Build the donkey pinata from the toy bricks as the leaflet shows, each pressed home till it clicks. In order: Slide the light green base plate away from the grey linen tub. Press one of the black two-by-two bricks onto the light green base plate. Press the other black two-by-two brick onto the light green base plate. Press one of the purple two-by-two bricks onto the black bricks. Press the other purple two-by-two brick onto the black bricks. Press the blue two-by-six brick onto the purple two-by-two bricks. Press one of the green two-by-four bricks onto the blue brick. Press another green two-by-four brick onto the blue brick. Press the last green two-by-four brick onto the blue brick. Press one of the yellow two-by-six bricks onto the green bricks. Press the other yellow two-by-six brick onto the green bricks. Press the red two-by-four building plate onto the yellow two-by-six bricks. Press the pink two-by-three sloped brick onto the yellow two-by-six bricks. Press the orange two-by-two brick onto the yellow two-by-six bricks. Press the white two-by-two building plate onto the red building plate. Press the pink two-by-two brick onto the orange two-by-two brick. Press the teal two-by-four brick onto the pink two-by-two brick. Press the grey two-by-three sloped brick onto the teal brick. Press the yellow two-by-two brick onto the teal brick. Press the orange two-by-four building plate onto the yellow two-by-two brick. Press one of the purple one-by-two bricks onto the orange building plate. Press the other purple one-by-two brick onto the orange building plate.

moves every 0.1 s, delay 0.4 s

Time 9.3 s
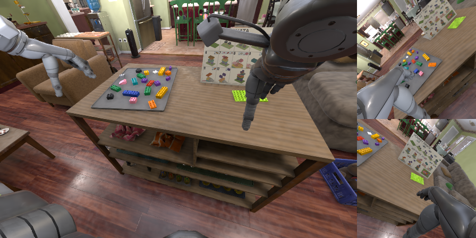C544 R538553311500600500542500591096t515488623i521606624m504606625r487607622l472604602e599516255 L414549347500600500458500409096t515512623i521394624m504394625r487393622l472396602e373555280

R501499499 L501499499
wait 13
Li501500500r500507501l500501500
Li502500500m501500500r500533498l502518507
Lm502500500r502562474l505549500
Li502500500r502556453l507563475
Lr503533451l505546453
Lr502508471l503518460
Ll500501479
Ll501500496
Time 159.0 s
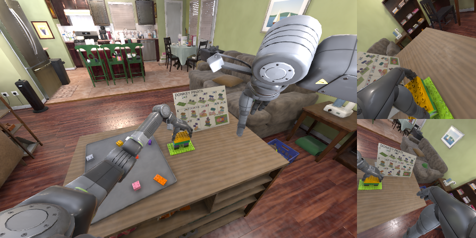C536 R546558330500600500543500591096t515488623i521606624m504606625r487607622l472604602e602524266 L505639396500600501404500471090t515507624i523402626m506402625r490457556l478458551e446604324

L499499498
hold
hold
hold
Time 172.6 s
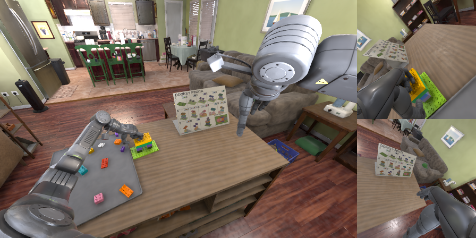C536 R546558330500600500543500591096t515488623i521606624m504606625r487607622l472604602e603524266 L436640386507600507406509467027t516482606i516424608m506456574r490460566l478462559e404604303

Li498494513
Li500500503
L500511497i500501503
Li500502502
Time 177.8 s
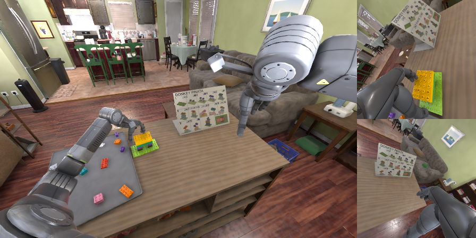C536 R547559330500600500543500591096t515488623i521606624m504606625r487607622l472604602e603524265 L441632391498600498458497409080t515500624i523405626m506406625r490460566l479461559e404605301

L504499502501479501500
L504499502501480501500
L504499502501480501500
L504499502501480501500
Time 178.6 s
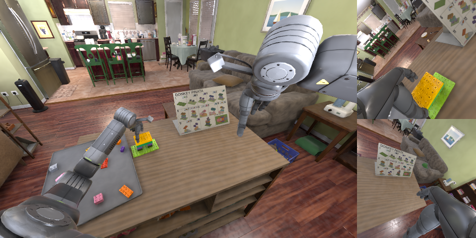C536 R547559330500600500543500591096t515488623i521606624m504606625r487607622l472604602e603524265 L443633393497600498512499401080t515500624i523405626m506406625r490460566l479461559e412610303

L505504504501488501500
L506507504500494500500
L504506503
hold
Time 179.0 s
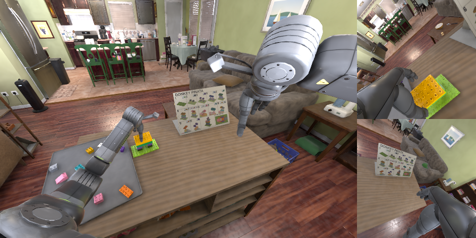C536 R547559330500600500543500591096t515488623i521606624m504606625r487607622l472604602e603524265 L444633395498600498537499407080t515500624i523405626m506406625r490460566l479461559e419612307

hold
hold
L500501498501500500500
L500504499
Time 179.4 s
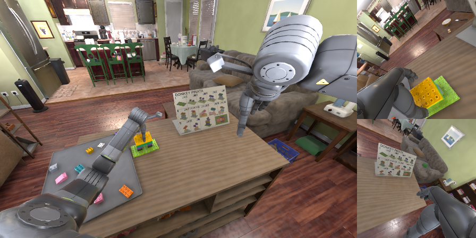C536 R547559330500600500543500591096t515488623i521606624m504606625r487607622l472604602e603524265 L446636397498600498545499411080t515500624i523405626m506406625r490460566l479461559e424613309

L500507499501500499500
L499508499502500499500
L499507499502500499500
L499505499501500499500
L500503499
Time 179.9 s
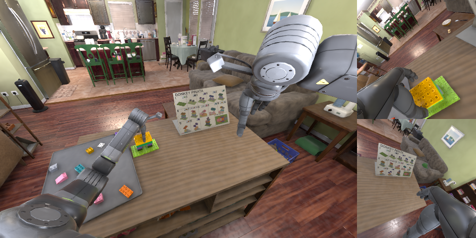C536 R547559330500600500542500591096t515488623i521606624m504606625r487607622l472604602e603524265 L446637397498600498545500411080t515500624i523405626m506406625r490460566l479461559e424613308

hold
L501499499501500500500
hold
hold
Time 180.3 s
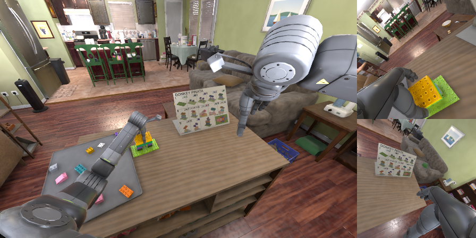C536 R547559330500600500542500591096t515488623i521606624m504606625r487607622l472604602e603524265 L445640397499600500545500411080t515501624i523405626m506406625r490460566l479461559e423615306

Lt500494500i500504500m500505500
hold
Lm500505500
Lt500495500i500504500m500505500
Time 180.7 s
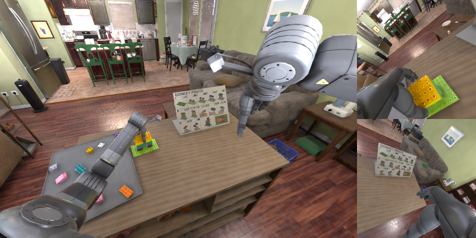C536 R547559330500600500542500591096t515488623i521606624m504606625r487607622l472604602e603524265 L445641397500600501545501411080t515501624i523405626m506406625r490460566l479461559e423615306

Lt500495500m500505500
Lt500495500i500504500m500505500
Lt500495500i500504500m500505500
Lt500501500m500501500
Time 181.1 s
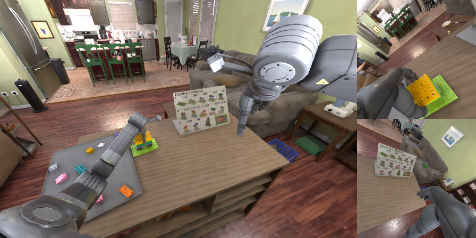C536 R547559330500600500543500591096t515488623i521606624m504606625r487607622l472604602e603524265 L445641397500600501545501411071t515496624i523409626m506410625r490460566l479461559e423615306

Lt500501500i500504500m500499500
Li500504500
hold
Lt500494500i500501500m500503500
Lt501486500i500503500m500507499r500500498l500500498
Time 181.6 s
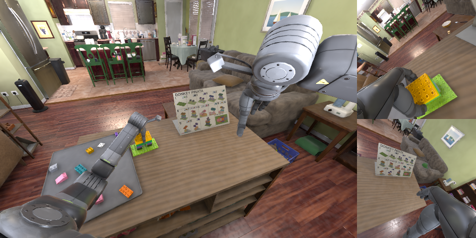C536 R547559330500600500542500591096t515488623i521606624m504606625r487607622l472604602e603524265 L445641397500600501545501411063t515493624i523415626m506415625r490460566l479461559e423615306

Lt501479498i500507499m500510498r500500497
Lt501479498i500509499m500510498l500500497
Lt501479497i499511499m500511498r500500497
Li499511499r500500497l501500498
Lr500500497l501499498
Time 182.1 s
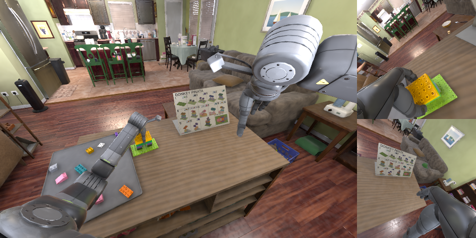C536 R547559330500600500542500591096t515488623i521606624m504606625r487607622l472604602e603524265 L445641397500600501545501411061t515492624i523416626m506416625r490460565l479461559e423615306

Lr500500497l501499498
Lr500500497l500500498
Ll500500498
Lr500499498l500500498
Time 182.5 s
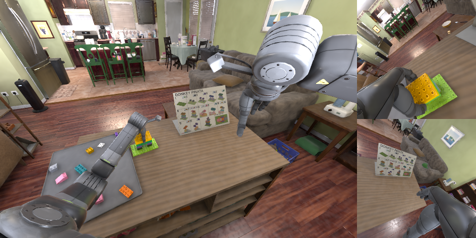C536 R547559330500600500542500591096t515488623i521606624m504606625r487607622l472604602e603524265 L445641397500600501545501411059t515490624i523416625m507416625r490460561l479460555e423615306

hold
Lr499499499l500499499
Lr499499499l500499499
hold
Lr500499499l500499499
Lr500498499
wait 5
